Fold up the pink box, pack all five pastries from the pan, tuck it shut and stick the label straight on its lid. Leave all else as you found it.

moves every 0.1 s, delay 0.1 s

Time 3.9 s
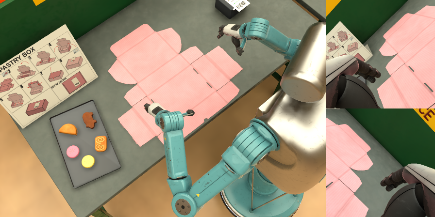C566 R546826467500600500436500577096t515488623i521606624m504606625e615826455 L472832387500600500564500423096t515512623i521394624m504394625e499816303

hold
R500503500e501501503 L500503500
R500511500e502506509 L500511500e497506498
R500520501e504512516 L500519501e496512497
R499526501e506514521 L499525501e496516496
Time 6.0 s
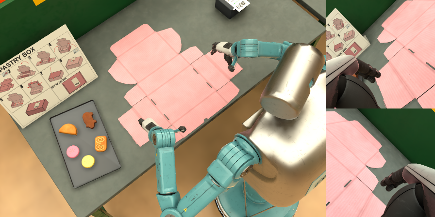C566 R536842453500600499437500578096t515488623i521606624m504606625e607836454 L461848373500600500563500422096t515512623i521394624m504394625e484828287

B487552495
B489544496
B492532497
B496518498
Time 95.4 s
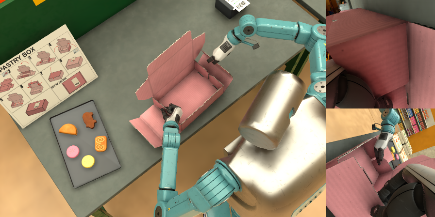C566 R529843457475594524427498432000t513541623i520552625m503554626e626804456 L475870414442550564426500433000t516462624i517451625m506455563e480849298

R478499479506504493500
R479500481506504493500t506527487i499481490m502486491
R481502482505503494500
R483503484505503495500
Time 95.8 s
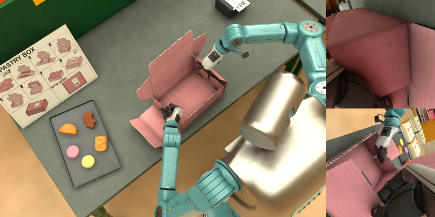C566 R520843449487593533424512436000t512541623i520551625m500555626e613801457 L475870414441550563426500432000t516462624i517451625m506455563e481849298

R490502491
R496501497
hold
hold
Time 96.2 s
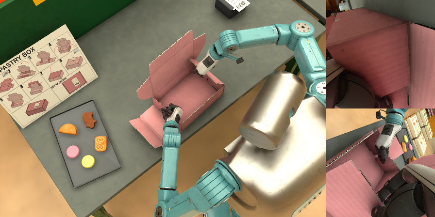C566 R518843447490593536423516438000t512541623i521551625m500555626e609801457 L475870414441550563427500432000t516462624i517451625m506455563e481849298

Rt508527487i499482491m505484491
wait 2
R500500501499500501500t506520492i500487494m504487493
R502499502t502506498i500496498m502497498
R503499503499500501500t500499500i499501500m500501500
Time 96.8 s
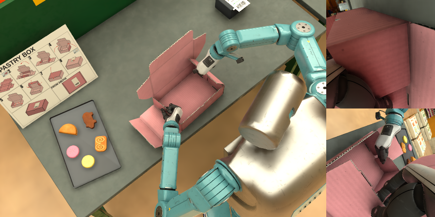C566 R518843447489593535423515438000t512540623i522551625m500555626e610801457 L475870414441550563427500432000t516462624i517451625m506455563e481849298

R503499503499499502500t500499500i499502500m499502500
R502499504498499502500t500499500i499502500m499502500
R503499504t500498500i500502500
R503499504499500501500t501494500i500507500m500506499
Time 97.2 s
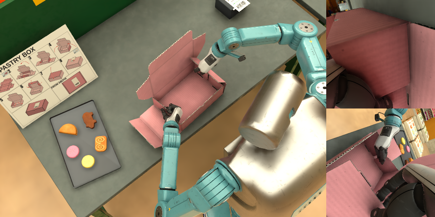C566 R520843449487593534424512437004t512537624i520554625m500558626e613801457 L475870414441550563426500432000t516462624i517451625m506455563e481849298

R504498504498499502500t503487500i500513500m502512499
R509492509496498505500t504480500i500517501m502514500
R516486517495497507500t504475499i500519501m501515500
R521485522493495510500t502484500i500514500m502511500
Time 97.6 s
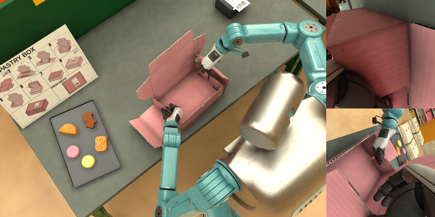C566 R522840451481594530424506435033t515521624i521568625m502570625e617802457 L475870414441550563427500432000t516462624i517451625m506455563e481849298

R524490525491494511500t500495500m502507500
R527496528490494512500t499503501m502503500
R529501530490494512500
R529505530490494513500
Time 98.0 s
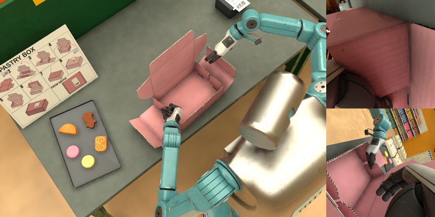C566 R533836461464592516431485429052t515512624i521579625m504579625e631803455 L475870414441550563426500432000t516462624i517451625m506455563e481849298

R528508530490493513500
R526513529490493513500e506511495
R524517527489493512500
R523520526489493512500
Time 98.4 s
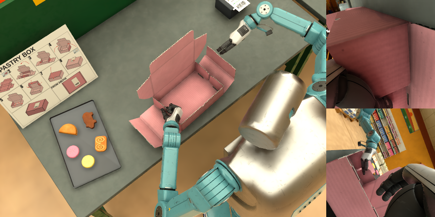C566 R546841474444583496445459427051t515514625i521579625m504580625e637809451 L475870414441550563426500432000t516462624i517451625m506455563e481849298

R520523523489493512500
R509531512491493513500
R495537499492493512500
R484532487494494509500
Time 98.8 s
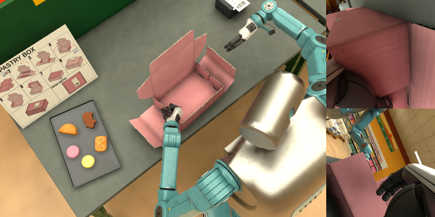C566 R550853479430568479462440430051t515514625i521579625m504580625e624818451 L476870414441550563426500432000t516462624i517451625m506455563e481849298

R478521482495496506500
R477513480496497505500
R477510479497497504500
R477508480496497504500
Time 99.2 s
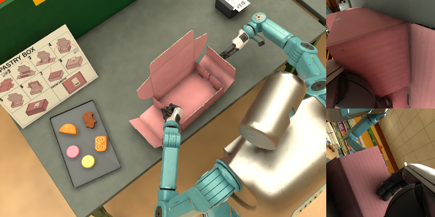C566 R542859472426561472471433432051t515514625i521579625m504580625e617823449 L475870414441550563426500432000t516462624i517451625m506455563e481849298

R479506481495496505500i501500500
R486505479496497504500
R493503477497498503500
R494499478498499502500
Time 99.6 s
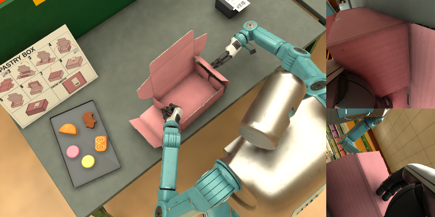C566 R534860462424554464479427435051t515514625i521579625m504580625e613829445 L476870414441550563426500432000t516462624i517451625m506455563e481849298

R491494481499499501500i500500501
R488492483e506509493
R486492485
R484493486
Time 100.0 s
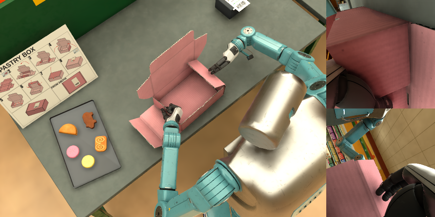C566 R529858454424553463480426436051t515514625i521579626m504580625e616832442 L476870414442550564426500432000t516462624i517451625m506455563e481849298

R485495487502501498500
R489499490506504494500
R493502494510507490500
R494503496512509487500i500500499
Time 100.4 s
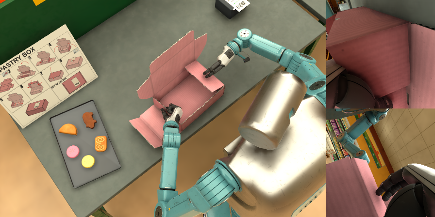C566 R525857451426559469473431432051t515514625i521580626m504580625e617833442 L476870414442550564426500432000t516462624i517451625m506455563e481849298

R494503496513509487500t500501500
R494503496513508487500
R495504496512508487500
R495507497512509487500i501499500e508483510
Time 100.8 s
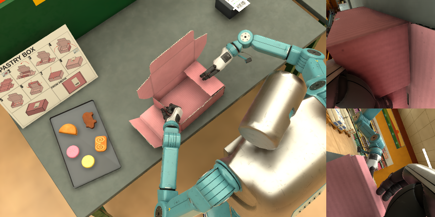C566 R523858450437577490453452426051t515514625i521580625m504580625e625829444 L476870414442550564426500432000t516462624i517451625m506455563e481849298

R495509498512508487500
R496510499513508487500
R496510499512508488500i500498500
R497506500507505493500
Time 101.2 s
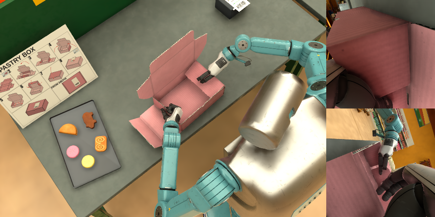C566 R522862450453587512436476427051t515514625i522580625m504580625e627822448 L475870414442550564426500432000t516462624i517451625m506455563e481849298

R499502500503502497500
hold
Ri499499501
hold
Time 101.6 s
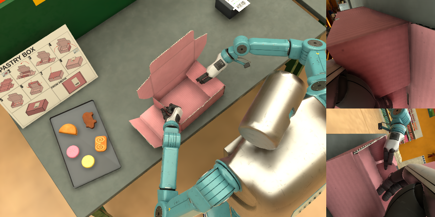C566 R522863450457589517433482428050t515514625i521579625m504580625e626820449 L475870414442550564426500432000t516462624i517451625m506455563e481849298

R500503500501500500500t500505500i500500501m500495500 L499504500
R500505499503501499500 L499503500
R500506499505502498500t500505500m500495500 L498502501
R500505500506503498500t500499500i500500499m500495500 L498501501
R500506500506503499500m500495500 L498501501
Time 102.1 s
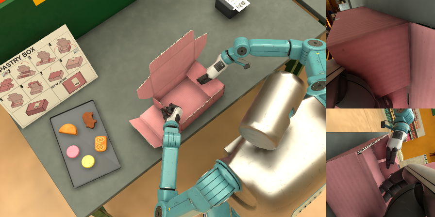C566 R522865450459588523431487429044t515518625i521580626m504574625e626820450 L475869415441550564426500432000t516462624i517451625m506455563e480849298

R501506501506502499500m500495500
R501506501505502499500t501508499i500496500m500499500
R501505501504502499500i500495500
R501505502504502500500 L499502501
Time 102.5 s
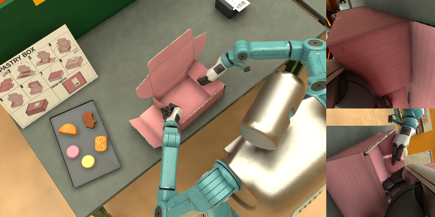C566 R522867451461587531429493430041t515519624i521578625m504571625e627820449 L475869415441550564426500433000t516462624i517451625m506455563e480849298

R501504501504502500500t501507499i500495500m501497499
R501504501504502500500t501507499i500494499m501496499
R501505502505502500500t501508499i500493499
R501505502504501501500t501508499i500493499m500496499
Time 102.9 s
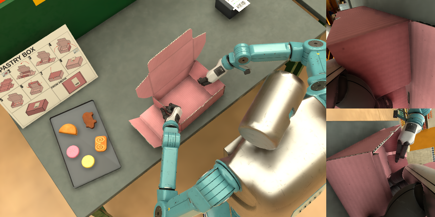C566 R523868451462585536427497432034t515523624i521575625m504570625e628820449 L475869415441550564426500433000t516462624i517451625m506455563e480849298

R501503502503501501500t501508499i500493499m500496499
R502503502503501501500t501509498i500493499m500495499
R502503502503500502500t501509498i500492499m500495499
R502503502503500502500t501509498i499491499m500494499
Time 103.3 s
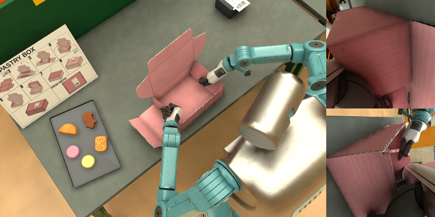C566 R523869452461582542426499433025t515529623i521571625m504567625e629821448 L475869415441550564426500433000t516462624i517451625m506455563e480849298

R502503502503500501500t502510498i499491498m500493498
R502503502502501501500t502511497i499490497m500493498
R502503502502501502500t503512497i500489497m500492498
R502503503t503512497
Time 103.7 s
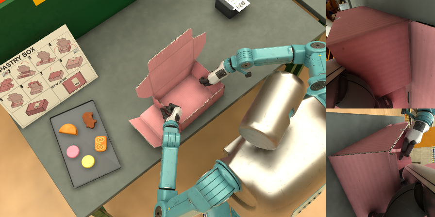C566 R524870452460580545426500433021t514531623i521569624m504566625e631822447 L475869415441550564426500433000t516462624i517451625m506455563e480849298

R503503503502500501500t504513497i500489498m500492498
R503503503502500501500t504514496i499487497m500491497
R502504502502500501500t504515496i499486497m500490497
R501505502501500501500t504515495i499485496m500489496
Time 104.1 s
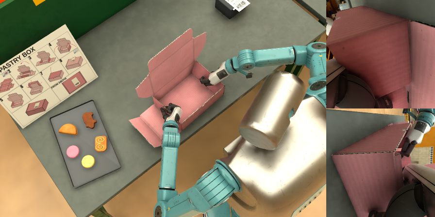C566 R525870453458577547426500433018t514533623i521568625m504565625e632822447 L475869415441550564426500433000t516462624i517451625m506455563e480849298

R499508502t505517495
R499510502
R499509502t505520493i500487496m501490496
R499509501t506521492i500488496
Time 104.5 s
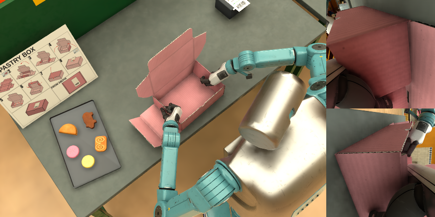C566 R524871453457576548426500433013t514534623i520563624m503561624e632823446 L475869415441550564426500433000t516462624i517451625m506455563e480849298

Rt506522492i500488496m501491497
hold
Rt506523491
Rt506524490i499489496m500492497
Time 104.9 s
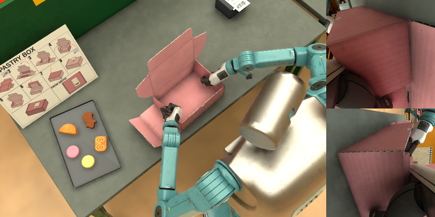C566 R525872453457576548426500433009t514535623i521560623m504559624e632823446 L475869415441550564426500433000t516462624i517451625m506455563e480849298

R499507500t507525490
hold
hold
R499508499t506518493i500493498m501495498
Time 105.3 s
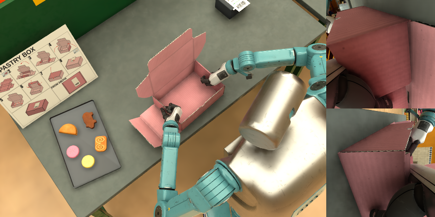C566 R525872453457576548426500433008t513536622i521559623m504558624e632823446 L475869415441550564426500433000t516462624i517451625m506455563e480849298

R499509499t506513496i500496499m501496499
R499511499t506510497i500498500m501497499
R499513499t506508498i500499500m500498499
R499513500t505507498i500501500
R499514500t501506498m500499500
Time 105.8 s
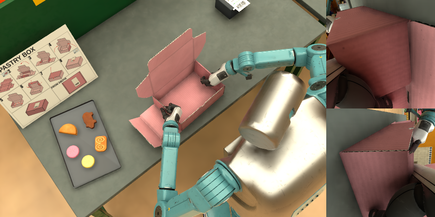C566 R524873453457576548426500433010t515534623i521560624m504559624e632824446 L475869415441550564426500432000t516462624i517451625m506455563e480849298

Rt501506498
R500513500i500501500
Rt502505499m500499500
hold
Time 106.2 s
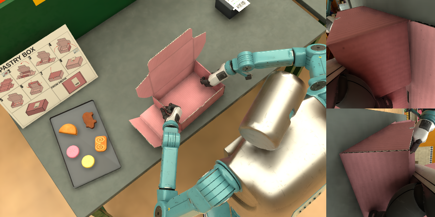C566 R524873453458577547426500433012t514533623i521561624m504559624e631824446 L475869415441550564426500432000t516462624i517451625m506455563e480849298

hold
R500508501t503513496i500496499m500497499
R500504501t504523491i500489496m500493497
R500502501t505528488i499486495m500491496
R500500500t504528488i499487495m501491496
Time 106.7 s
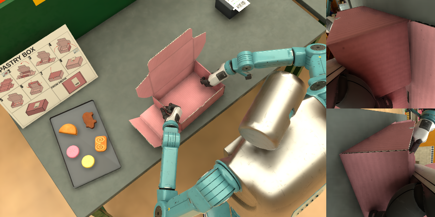C566 R524873453459578547425501433008t514535623i521558623m504558624e631823446 L475869415441550564426500433000t516462624i517451625m506455563e480849298

Ri499489496
R499500499t504527488m501491496
Ri500489496
hold
